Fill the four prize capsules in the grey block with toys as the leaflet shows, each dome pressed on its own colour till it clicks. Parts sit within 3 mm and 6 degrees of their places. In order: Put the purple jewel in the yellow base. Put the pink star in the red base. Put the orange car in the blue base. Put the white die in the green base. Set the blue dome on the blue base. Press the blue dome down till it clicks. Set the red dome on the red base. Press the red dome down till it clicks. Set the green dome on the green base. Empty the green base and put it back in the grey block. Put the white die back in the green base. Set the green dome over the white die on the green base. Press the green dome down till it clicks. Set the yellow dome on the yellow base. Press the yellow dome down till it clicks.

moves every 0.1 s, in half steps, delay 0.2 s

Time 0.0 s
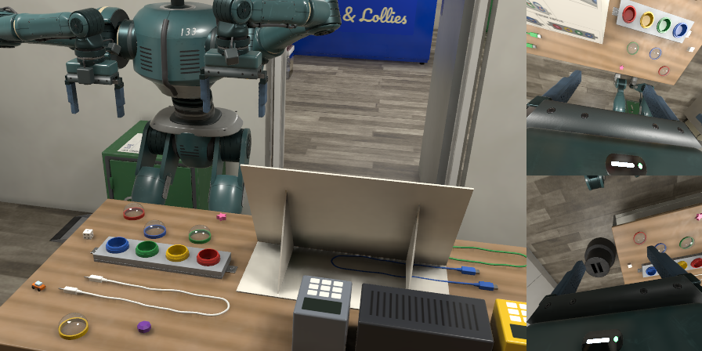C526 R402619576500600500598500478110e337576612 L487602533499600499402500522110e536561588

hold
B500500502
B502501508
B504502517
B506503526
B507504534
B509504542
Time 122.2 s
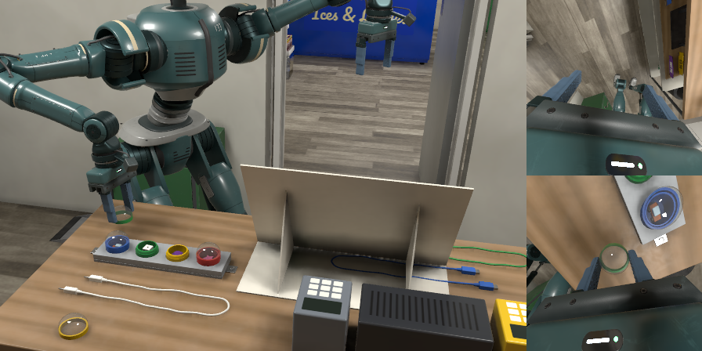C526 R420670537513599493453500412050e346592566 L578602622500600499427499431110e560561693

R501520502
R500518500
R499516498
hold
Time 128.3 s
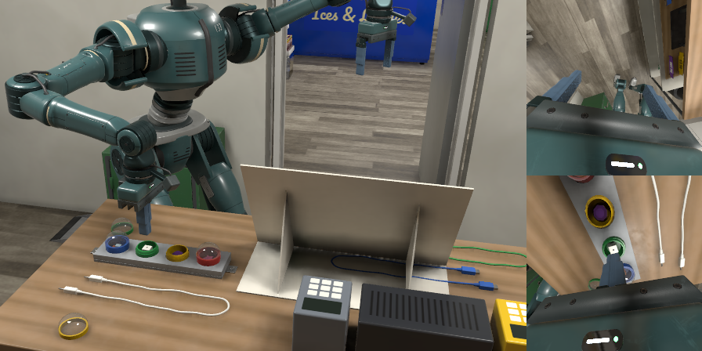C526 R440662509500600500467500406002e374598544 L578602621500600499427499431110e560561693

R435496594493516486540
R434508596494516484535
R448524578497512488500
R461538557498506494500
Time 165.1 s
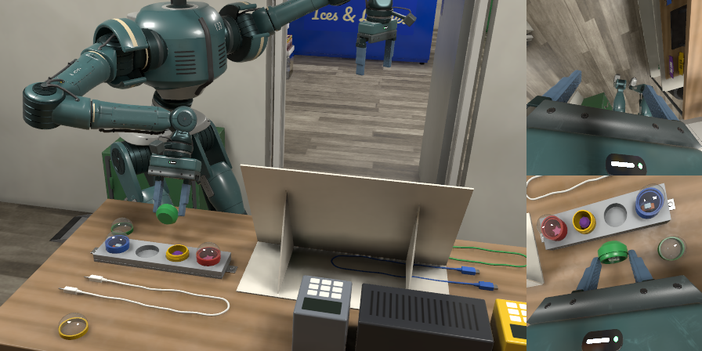C526 R449664531489585449402500522050e383602541 L578602621500600499427500431110e560560694

R501510497467498508500e540518495
R499510498465500509500e546516493
R499508498465500509500e553510493
R500506500465500509500e558506493
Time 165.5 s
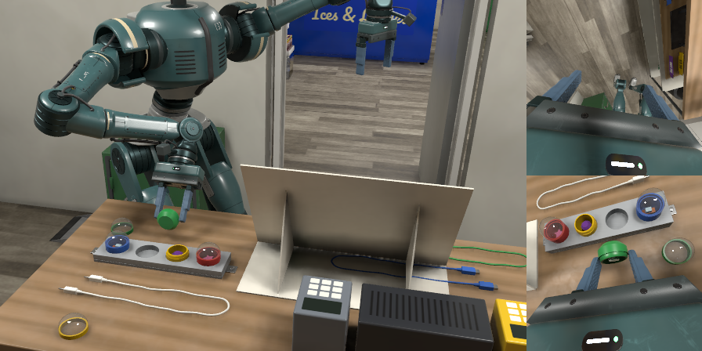C526 R449668531485572432402500521050e390606540 L578602621500600499427499431110e560560694

R500508500467500508500e560506496
R500510500467500508500e568502498
R503512501467500508500e599474497
R502510499468500507500e619454503
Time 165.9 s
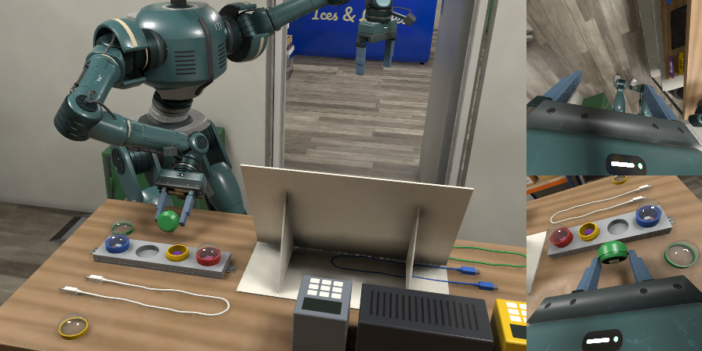C526 R449669530481551416402500522050e402608539 L578602621500600499427499431110e560560694

R499502496479500504500e585468509
hold
hold
hold
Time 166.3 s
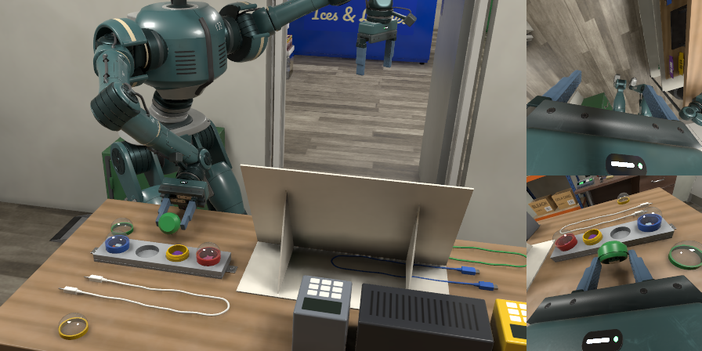C526 R450671530480534408402500521050e422602539 L578602622500600499427499431110e560560694

R500500500
hold
hold
R498496501492512503500e557478513
R498490501482524505500e597470527
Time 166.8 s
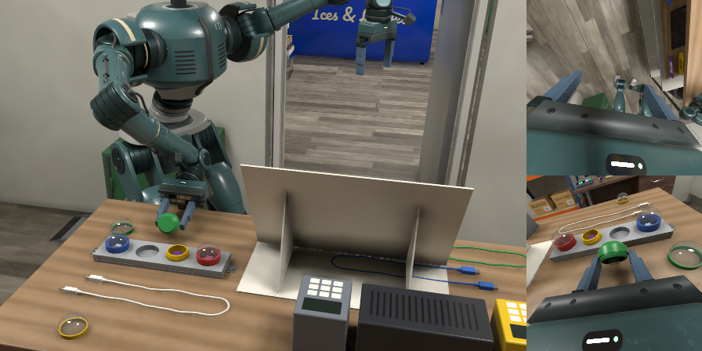C526 R449671530480534408402500522050e422602539 L578602621500600499427499431110e560560694

R502484499477528508500e600474535
R501486497481528508500e574488532
R501492497489518505500e538494518
hold
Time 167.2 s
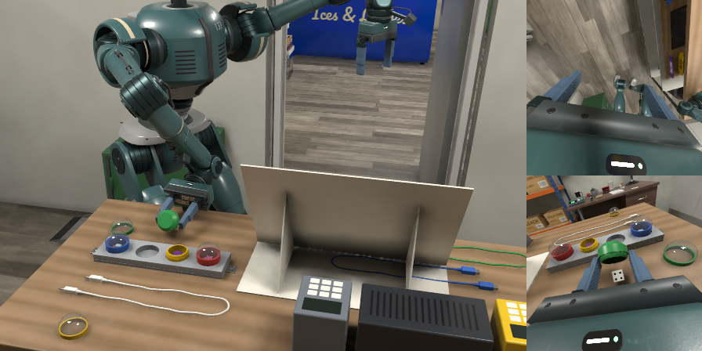C526 R449669530464522409407499537050e437598544 L578602622500600499427499431110e560560694

R500500500
hold
hold
hold
hold
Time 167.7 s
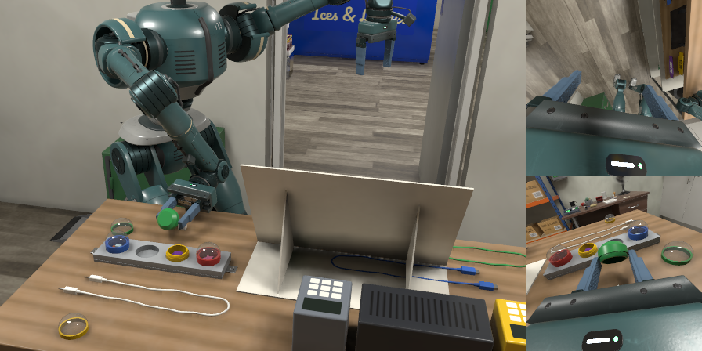C526 R449668530459519411409499542050e442597546 L578602621500600499427499431110e560560694

hold
R497490499512492492500
R495480496527484487500e441448472 Le500500500
R494478492538482485500e405442462
R495482489539482486500e386458465
R497486488540480488500e371470473
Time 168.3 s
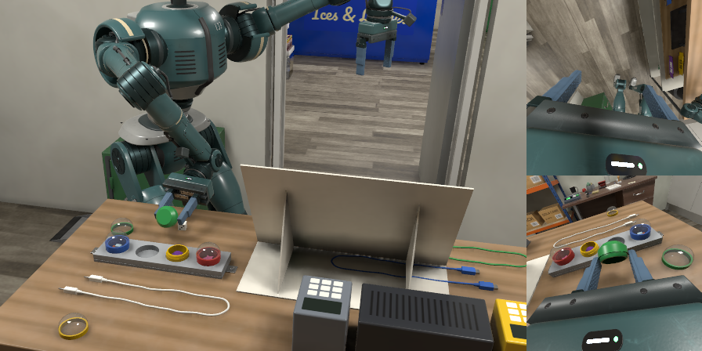C526 R448666529467532411406500535050e437592543 L578602622500600499427499431110e560560694

R497488488543480488500e359480483
R495488489544480490500e356494497
R495490489542480491500e359504507
R494492487542480494500e372510517
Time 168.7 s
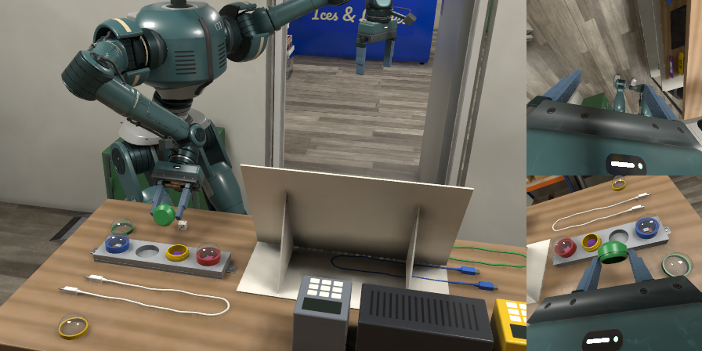C526 R448663527483561422402500521050e410584538 L578602621500600499427499431110e560560694

R494494487543480496500e391516524
R491496487541480497500e408518528
R491496487542480498500
R494496487543480500500
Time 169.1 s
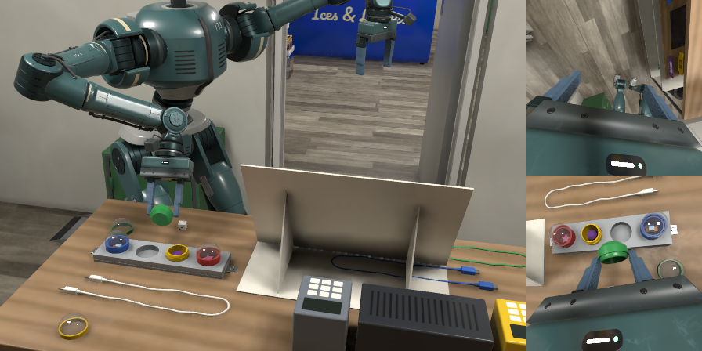C526 R447661524496582443400500507050e383586541 L578602621500600499427499431110e560560694

R496496486543480500500
R494500487543480503500
R492500488542478506500
R493500490543478507500
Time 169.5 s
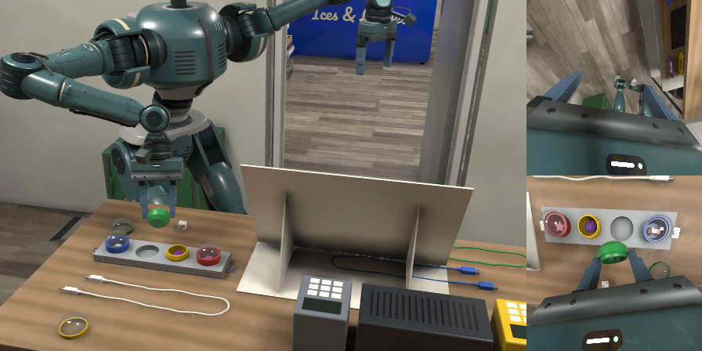C526 R445660521503596471400500492050e372587545 L578602622500600499427499431110e560560694

R493498490543480507500
R494498487543480510500
R494500487541480511500
R494500487542480513500
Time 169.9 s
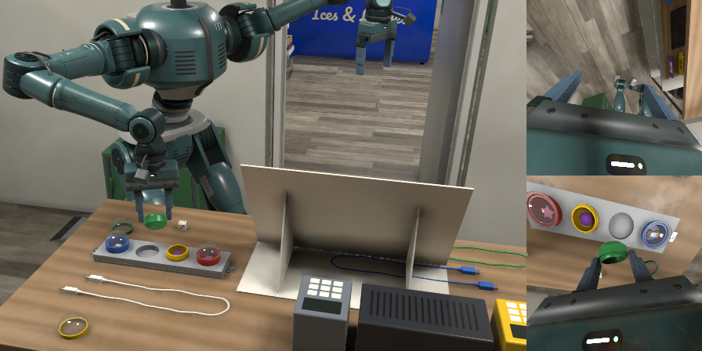C526 R444660519500600503403500478050e375586544 L578602621500600499427499431110e560560694

R491500487540480514500
R490500485540480517500
R492502484538480518500
R492504484538480518500
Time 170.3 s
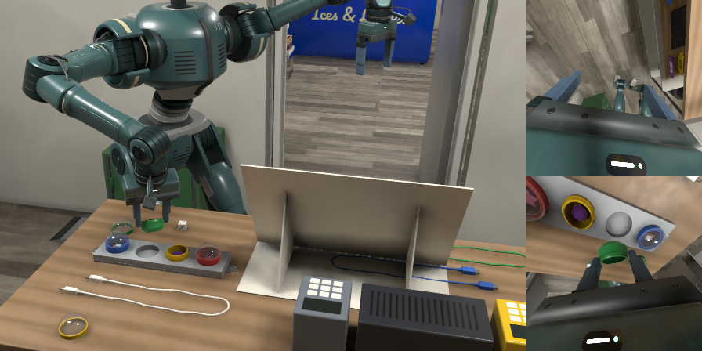C526 R442660516487594532407500463050e387587540 L578602621500600499427500431110e560560694

R491508482537482519500
R491514482531484518500
R492522484524486515500
R494526487514492510500
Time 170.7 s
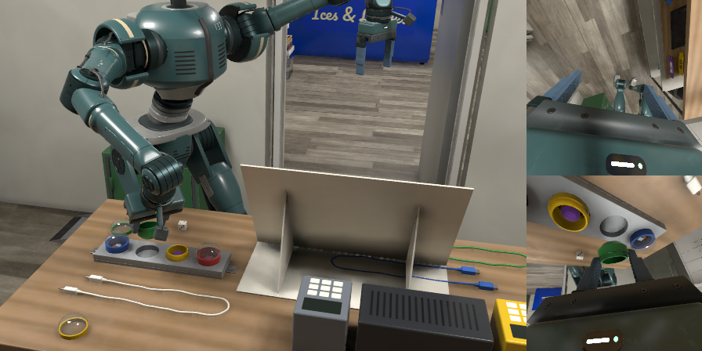C526 R441661512470579553413500451050e407593537 L578602621500600499427500431110e560560694

R496528493
R497520495
hold
R502502499500498500500
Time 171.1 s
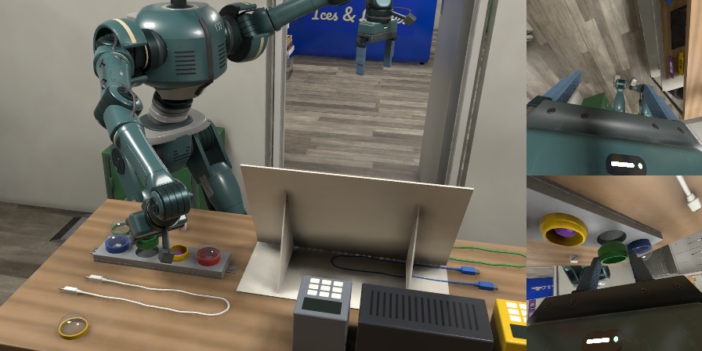C526 R440666510463572559416500446050e424604540 L578602621500600499427500431110e560560694

R500500500
hold
hold
hold
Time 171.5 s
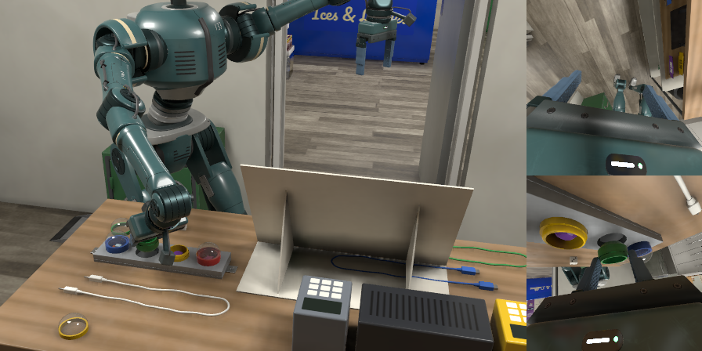C526 R440667510462572558416500445050e425605540 L578602621500600499427499431110e560560694

R499500498
R499504498
R499508498
R499508498
R499508498
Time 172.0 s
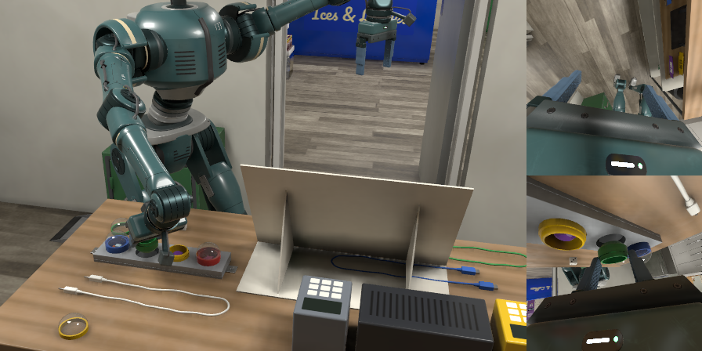C526 R440667510462572558416500446050e425605541 L578602621500600499427499431110e560560694

R500510500
R500510500
R500508500
R500508500
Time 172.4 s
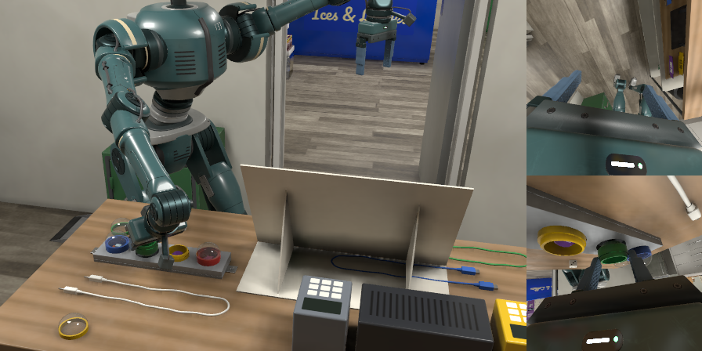C526 R439669510462572558416500446050e427608542 L578602621500600499427499431110e560560694

R502506499
R502506499
R500504500
R500504500
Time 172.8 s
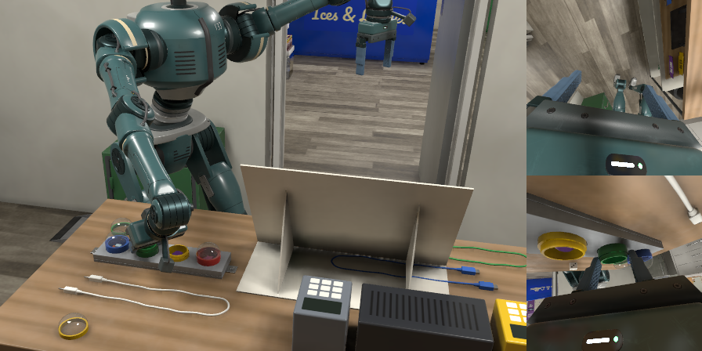C526 R440671510462572558416500446050e429610543 L578602621500600499427499431110e560560694

hold
hold
hold
R500500500500500500512
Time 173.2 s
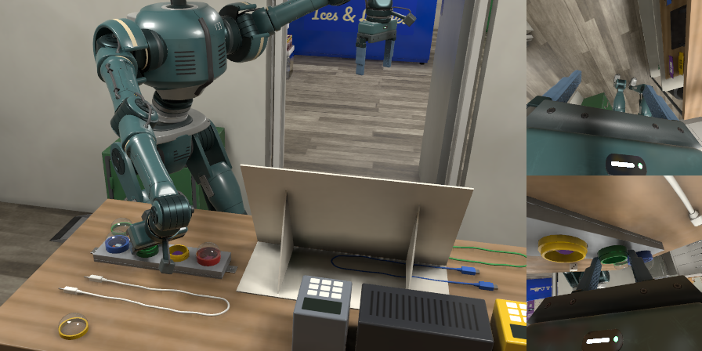C526 R440672510462572558416500446050e431611544 L578602621500600499427499431110e560560694

hold
hold
hold
R500498500
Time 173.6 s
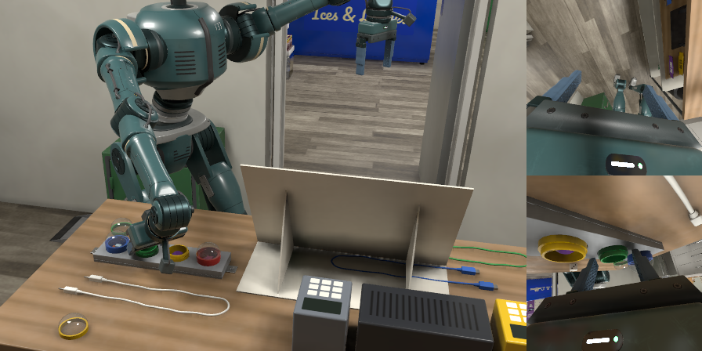C526 R440672510462572558416500446062e431611544 L578602621500600499427499431110e560560694

R500484500500502500500
R499466498
R500464500496498498500e458438477
R502470506491492494500
R502476511486490490500
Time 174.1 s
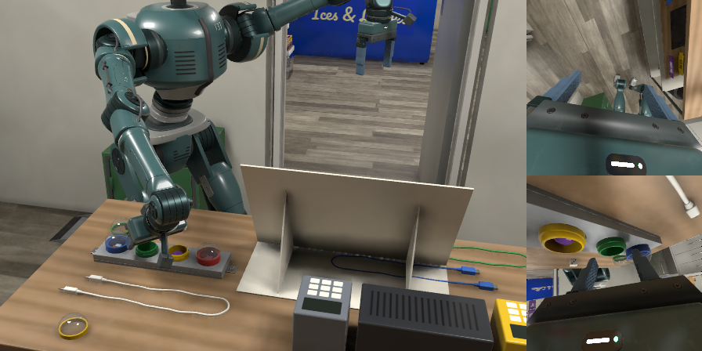C526 R440667509463572558416500446062e427607541 L578602621500600499427499431110e560560694

R504476509485488488500
R505476511484486487497
R508480519478482481500
R510484527472478476497
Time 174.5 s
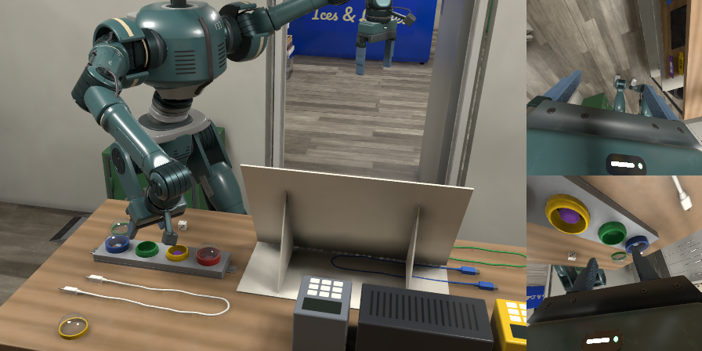C526 R440662511463580547420500439062e414592537 L578602621500600499427499431110e560560694

R512488533470474469500e401470510
R516492535470472465497e403490514
R516496535468470463500
R515498533470470462497
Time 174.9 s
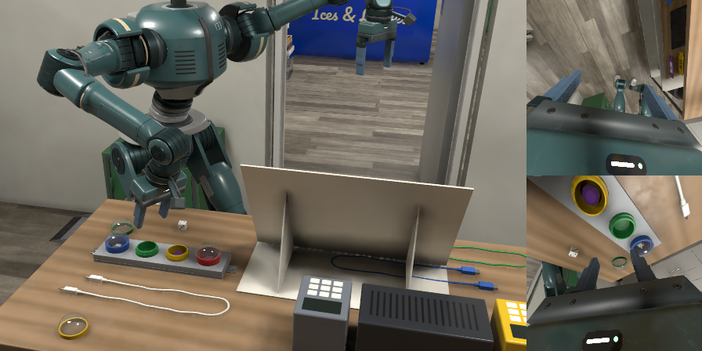C526 R442658517474594524432500427053e397583538 L578602622500600499427499431110e560560694

R514500532473470460500
R514502532477472458497
R512502533478470457500
R512502533480470456497
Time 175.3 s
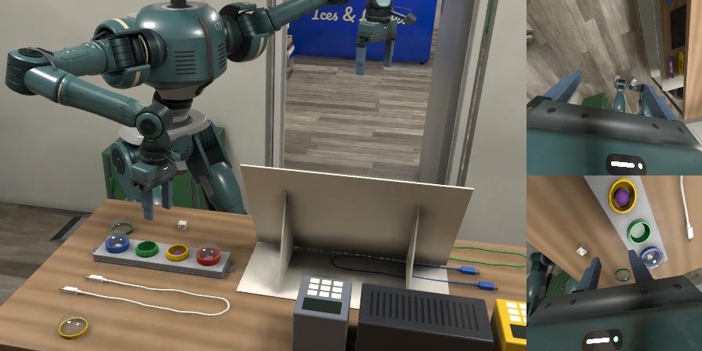C526 R445658524500600499449500414047e377584543 L578602621500600499427499431110e560560694

R513504534483472456500
R513506534485472455497
R514510536486470454500
R514516536491470453497
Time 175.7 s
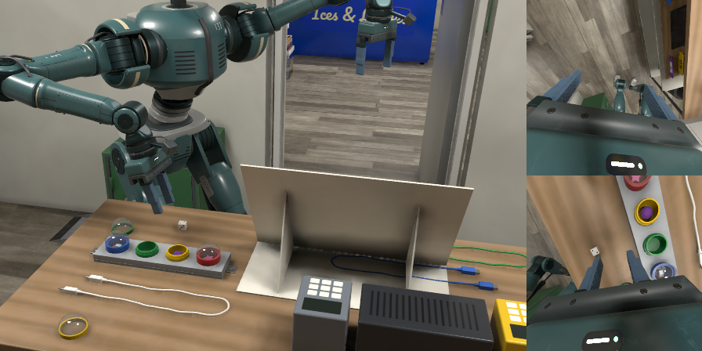C526 R448658531533594489468500405041e360591552 L578602621500600499427499431110e560560694

R514528536493472454500
R514536532496474457497
R508538519497484473500
R503532505
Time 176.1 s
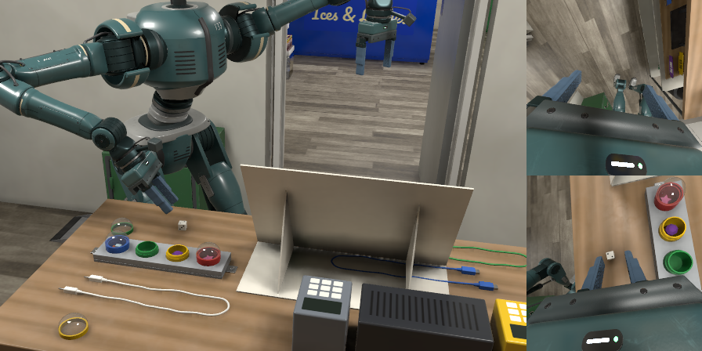C526 R451663538564576493489500401035e348596563 L578602622500600499427499431110e560560694

R502520503
R501508502500500500500
hold
hold
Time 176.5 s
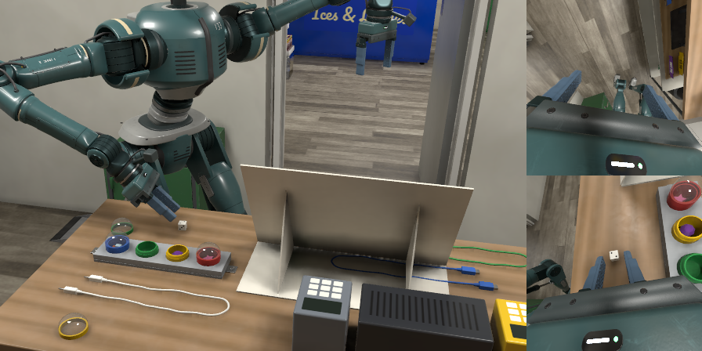C526 R452669540570571496494500400035e349596562 L578602621500600499427499431110e560560694

hold
R502510499500502500500
R506522501500506500500
R509528503500506500500
R511526502500506500500
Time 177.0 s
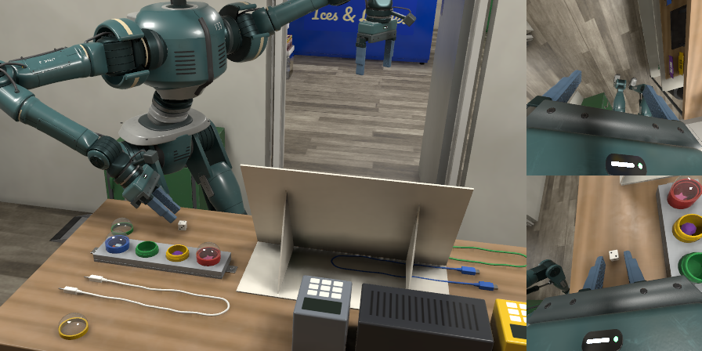C526 R452670540570571495493500400035e349596562 L578602622500600499427499431110e560560694

R512522499
R512516499
hold
hold
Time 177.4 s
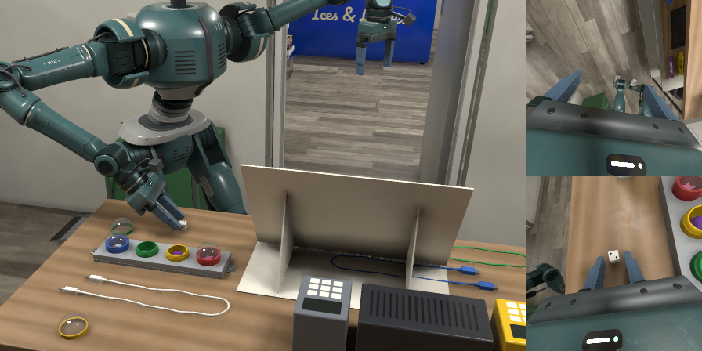C526 R455675540570571492489500401035e353595558 L578602621500600499427499431110e560560694

R500500500
R500500500499500498497
hold
R500500500500500500497
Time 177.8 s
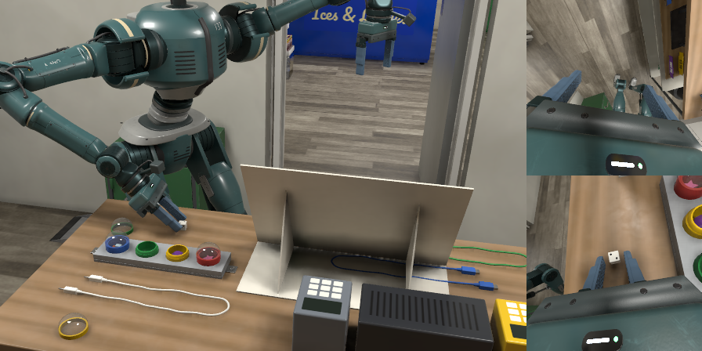C526 R455676540570571492489500401035e355595556 L578602621500600499427499431110e560560694

hold
R500500500500500500497
hold
R500500500500500500497
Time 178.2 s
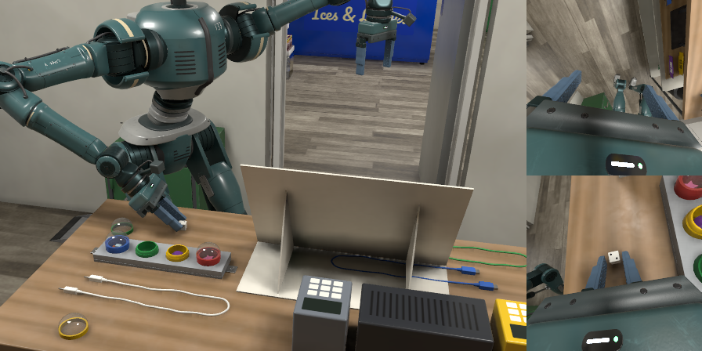C526 R455676540570571492489500401026e355595556 L578602621500600499427499431110e560560694

hold
R500500500500500500497
hold
R500500500500500500497
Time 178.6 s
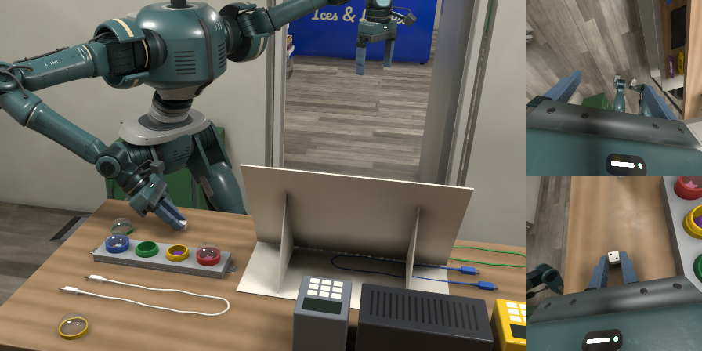C526 R455676540570571492489500401020e355595556 L578602621500600499427499431110e560560694

hold
R500500500500500500497
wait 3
R499490498502494506500
R501480497502488513500
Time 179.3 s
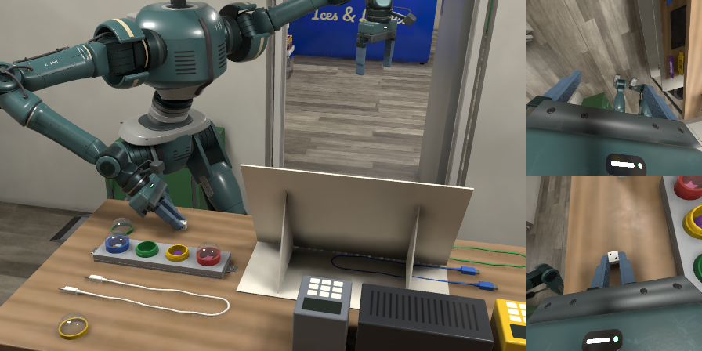C526 R455676540570571492489500401017e354595556 L578602621500600499427499431110e560560694

R502478499500476526500
R501484502498466537500e531494475
R500488500497460543500e544494466 Le500504500
R500490500495460544500
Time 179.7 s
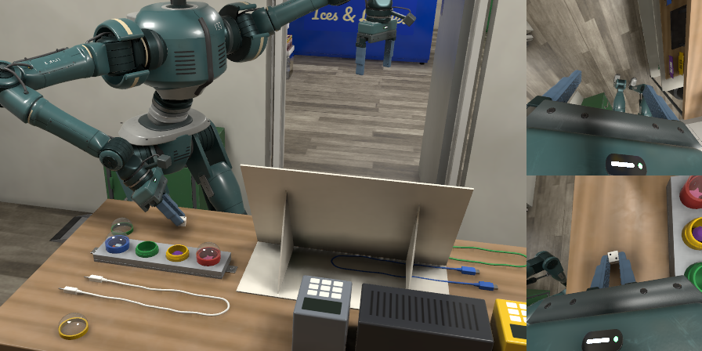C526 R455672540561580501502500400017e355595556 L578602622500600499427500431110e560560694

R501490502492460542500
R502490499487460542500
R499490498484462542500
R500492500482462538500
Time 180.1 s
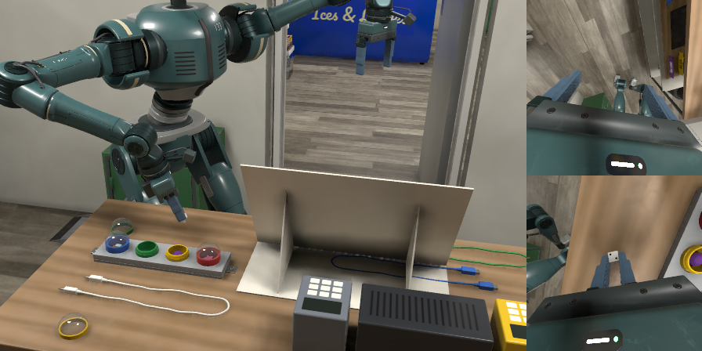C526 R455670540531595510532499405017e366593548 L578602621500600499427500431110e560560694

R500492500479460538500
R500492500477460537500
R503498501473462535500
R504504502471462532500
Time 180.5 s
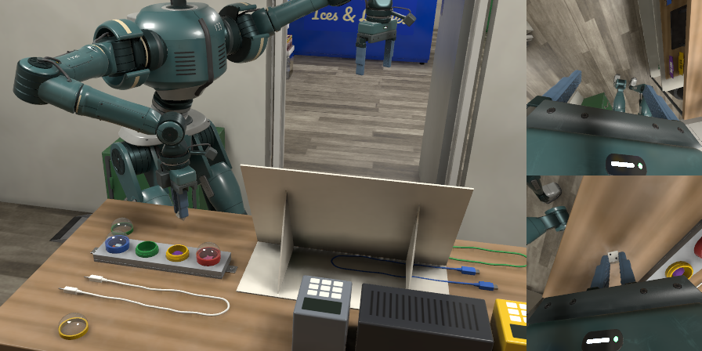C526 R455668540501600501558500418017e382588541 L578602621500600499427500431110e560561694

R501508502468460528500
R500508500467460527500
R500508500466462525500
R501510502465462523500e557512496
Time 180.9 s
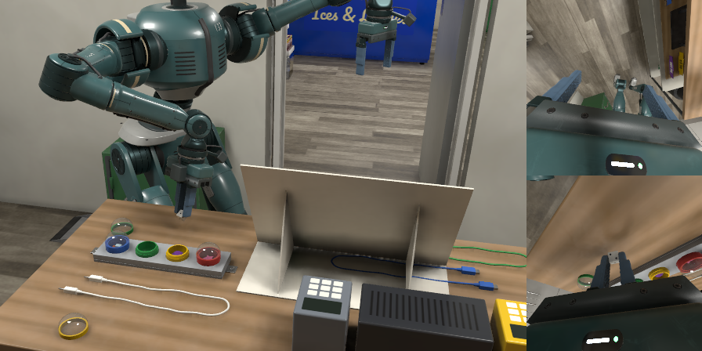C526 R455669540482595475579499439017e397586538 L578602621500600499427500431110e560561694

R501512502463460520500e555526500
R501514502462462515500e554524502
R500516500466468510500e547514502
R500514500476476507500
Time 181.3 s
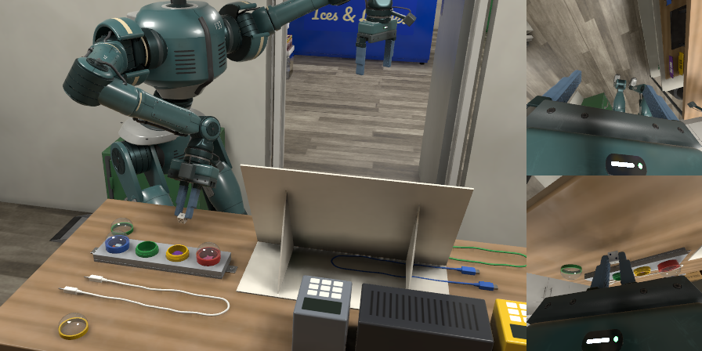C526 R456671541479581445593500464017e410588537 L578602621500600499427500431110e560560694

R498516501486488504500
R500518500
R499510498500500500500
hold
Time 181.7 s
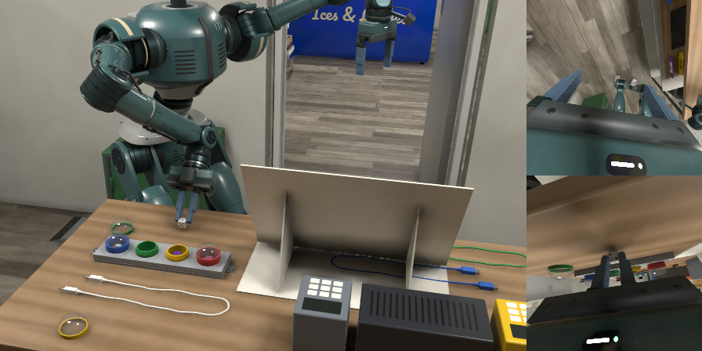C526 R455675541484570431597500478017e419591538 L578602621500600499427500431110e560560694

R500500500
hold
hold
hold
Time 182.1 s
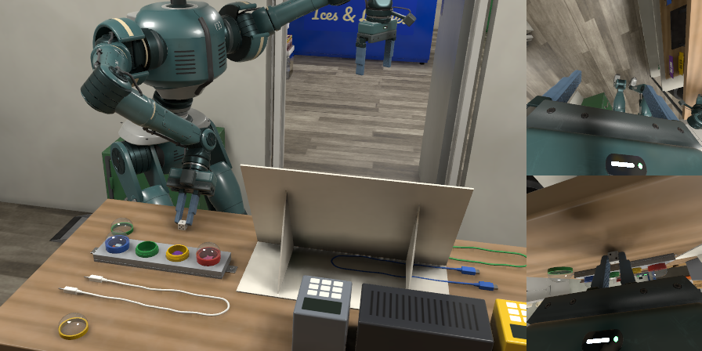C526 R455676540484571431597500478017e419592538 L578602621500600499427499431110e560560694

R500500500500500500513
hold
hold
hold
R498494501509500499500
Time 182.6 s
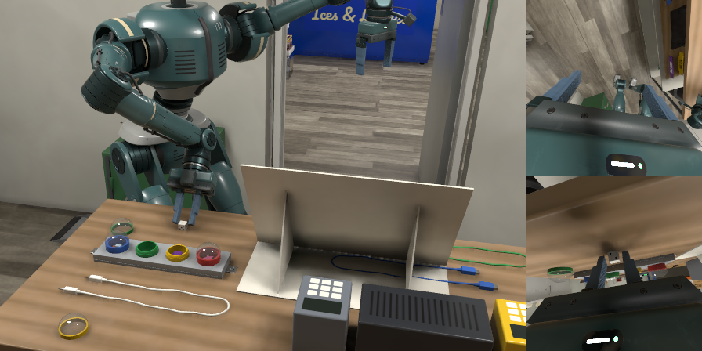C526 R456676540484571431597500478030e419592538 L578602621500600499427499431110e560560694

R501484504526500495500e440486492
R499478503541500490500e402486493
R500480500552500487500e389486499
R500482500559500487500e396482506
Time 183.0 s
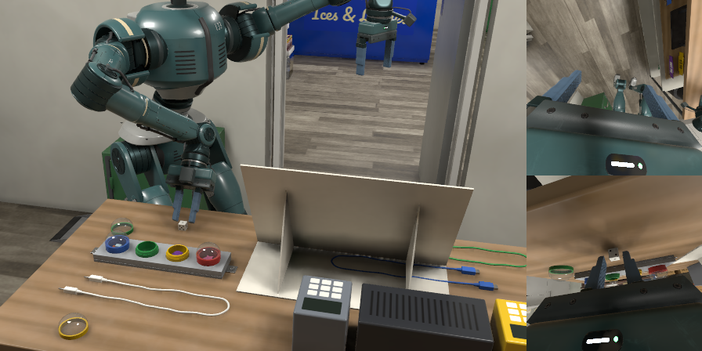C526 R456674541486579440598500478030e414590537 L578602622500600499427499431110e560560694

R500482500559500487500
R499480496556500487500
R497484495553500489500
R499484496539500491500
